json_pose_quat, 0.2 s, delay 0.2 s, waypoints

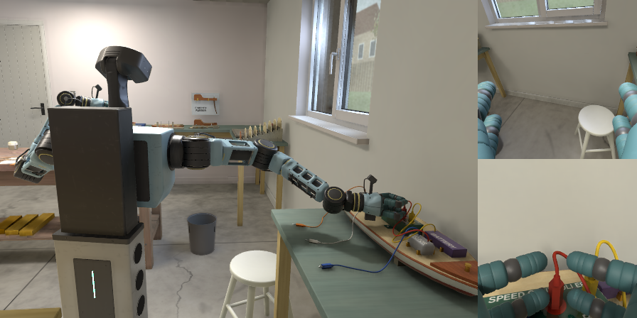R 63 -896 132, -13 -99 0, -99 13 9, 14, tips 19 -15 109, 19 15 109, -19 16 109, -19 -15 109. L 452 176 371, 50 -83 -23, -86 -49 -10, 112, tips 19 66 131, 19 -66 131, -19 -66 131, -19 66 131. Camera -893 -457 476, 97 9 -22, 9 -100 2
{"right": {"position": [0.063, -0.896, 0.132], "rotation": [0.552, 0.492, -0.509, 0.441], "gripper": 0.014, "thumb": [0.019, -0.015, 0.109], "index": [0.019, 0.015, 0.109], "middle": [-0.019, 0.016, 0.109], "ring": [-0.019, -0.015, 0.109]}, "left": {"position": [0.452, 0.176, 0.371], "rotation": [0.277, 0.662, -0.421, 0.555], "gripper": 0.112, "thumb": [0.019, 0.066, 0.131], "index": [0.019, -0.066, 0.131], "middle": [-0.019, -0.066, 0.131], "ring": [-0.019, 0.066, 0.131]}}

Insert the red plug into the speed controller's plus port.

{"right": {"position": [0.058, -0.862, 0.153], "rotation": [0.522, 0.530, -0.521, 0.418], "gripper": 0.026, "thumb": [0.019, -0.022, 0.109], "index": [0.019, 0.021, 0.109], "middle": [-0.019, 0.022, 0.109], "ring": [-0.019, -0.022, 0.109]}, "left": {"position": [0.453, 0.176, 0.371], "rotation": [0.276, 0.663, -0.419, 0.556]}}
